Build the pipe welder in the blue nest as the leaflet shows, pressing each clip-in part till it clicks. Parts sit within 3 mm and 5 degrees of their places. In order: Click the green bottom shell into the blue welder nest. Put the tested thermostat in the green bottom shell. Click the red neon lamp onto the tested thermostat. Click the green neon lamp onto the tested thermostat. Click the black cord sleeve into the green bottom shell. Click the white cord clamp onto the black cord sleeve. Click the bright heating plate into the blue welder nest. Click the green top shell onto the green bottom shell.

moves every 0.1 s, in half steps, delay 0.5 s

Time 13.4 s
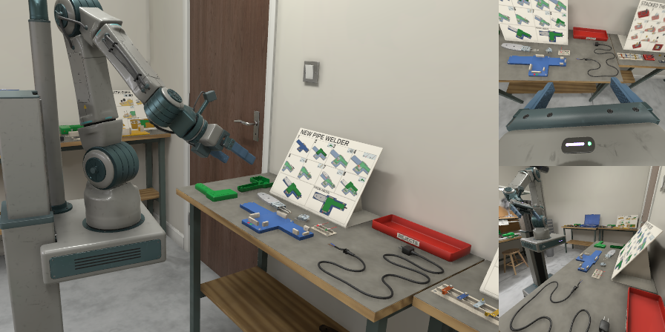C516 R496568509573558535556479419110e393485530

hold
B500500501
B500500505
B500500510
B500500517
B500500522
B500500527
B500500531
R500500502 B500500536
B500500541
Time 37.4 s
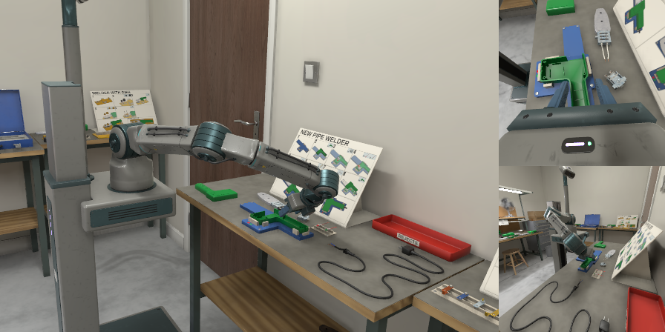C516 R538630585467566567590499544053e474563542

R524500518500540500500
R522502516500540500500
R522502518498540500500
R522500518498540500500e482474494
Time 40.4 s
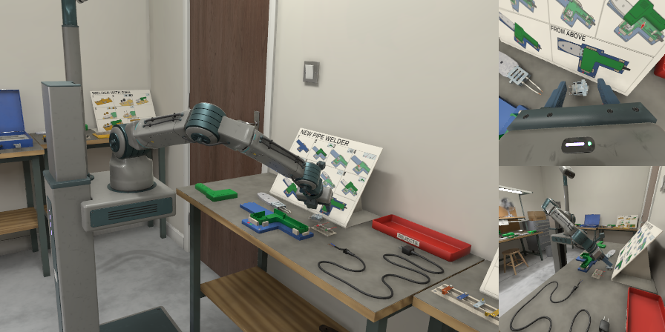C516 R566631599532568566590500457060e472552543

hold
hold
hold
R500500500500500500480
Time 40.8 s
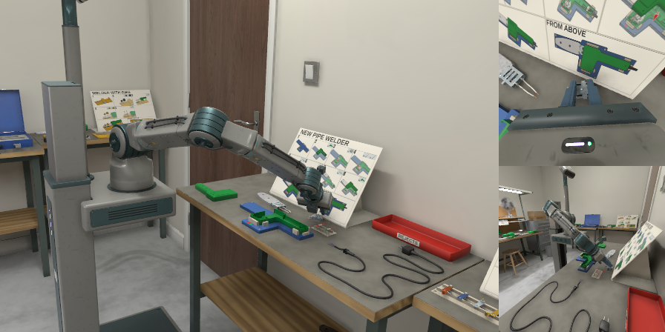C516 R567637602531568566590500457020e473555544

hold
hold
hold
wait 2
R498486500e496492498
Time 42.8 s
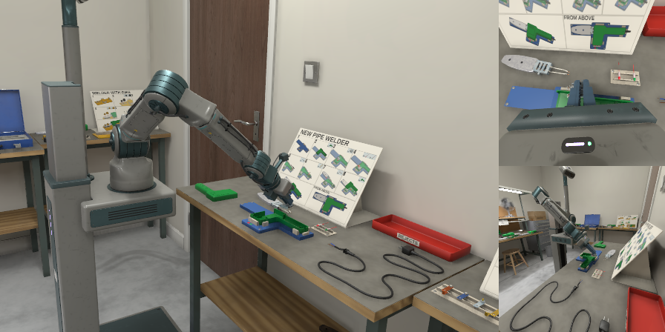C516 R536625591553569550569500427005e446531533

hold
hold
R502500500
hold
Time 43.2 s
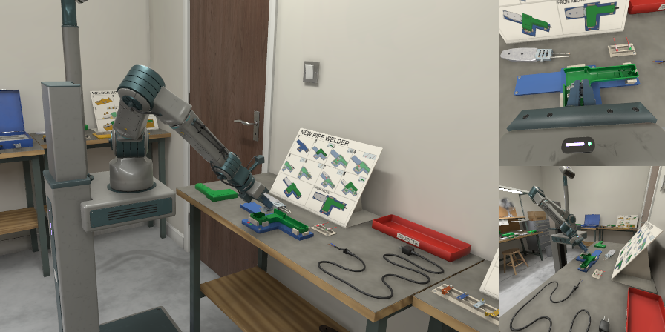C516 R521627586562568540554499416005e431528528

hold
hold
hold
hold
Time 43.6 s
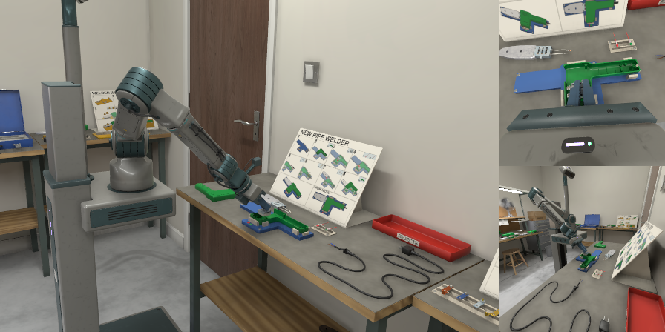C516 R520628586562568539553499415005e430529527

R500502500
R502508498
R502516498
R500522500
R498526502
R500524500
R500516500500500502500
hold
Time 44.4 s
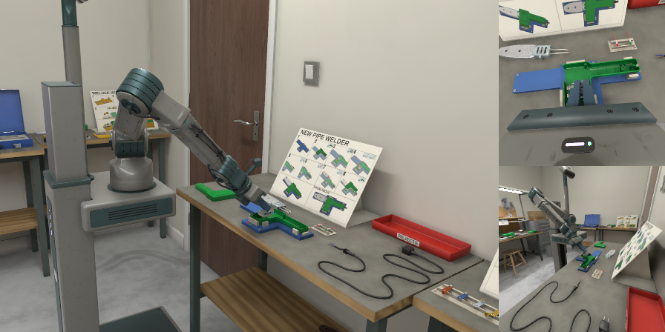C516 R520630585562568539553500415005e431531526

hold
hold
hold
R500502500500500500510
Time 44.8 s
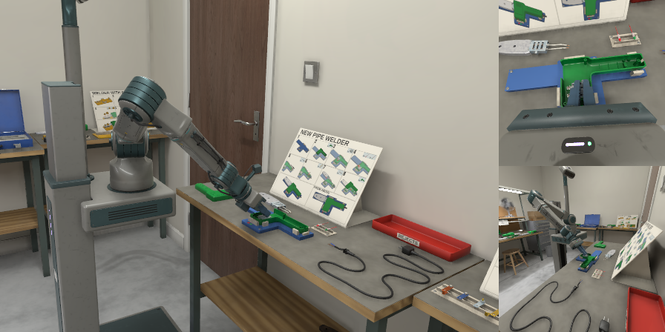C516 R520634586562568539554500416005e433535524

R500502500500500500508
hold
hold
hold
hold
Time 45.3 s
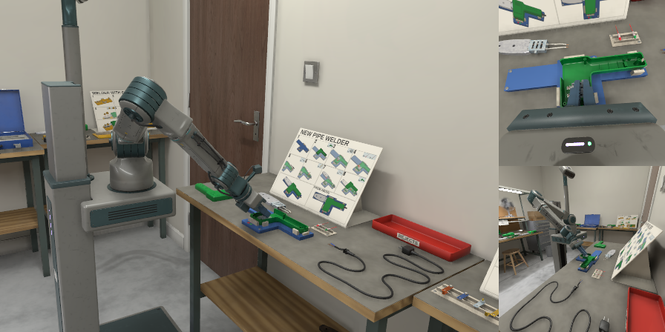C516 R520634586562568539553500415005e433535524

R502488500
R508476498500500500508
R538472494
R568480491500498500509
R592490489
R598496487502498498509
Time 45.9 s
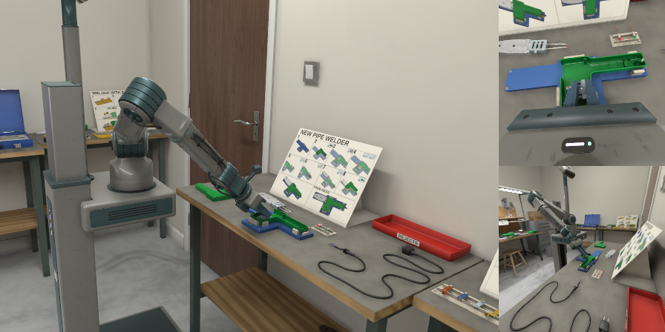C516 R520634586562568539553500415013e433535524

R600500487502498496500
R598502485502498498508
R594504487
R586508489500500498503
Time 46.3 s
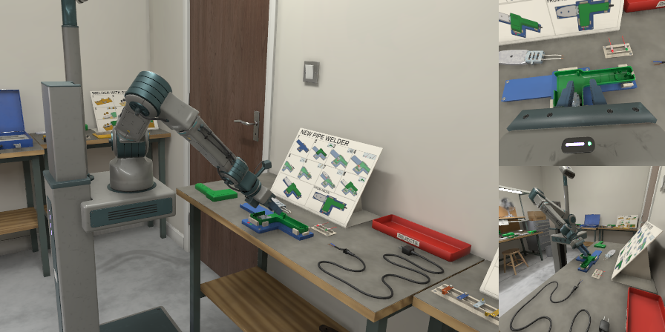C516 R533629584561568540554500416030e439532529

R562512493
R538514494500500498500
R514510496
R504504500
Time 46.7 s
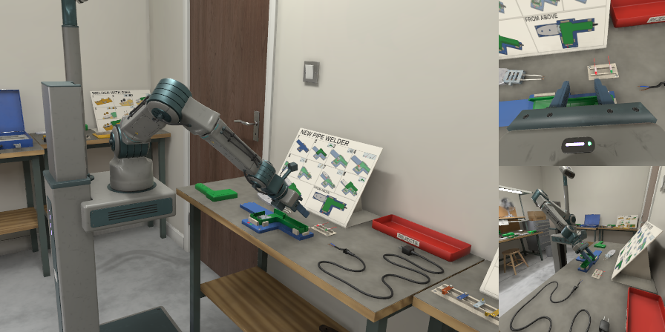C516 R553630581562567542556501417047e452537533

hold
hold
hold
R508510506500500498470
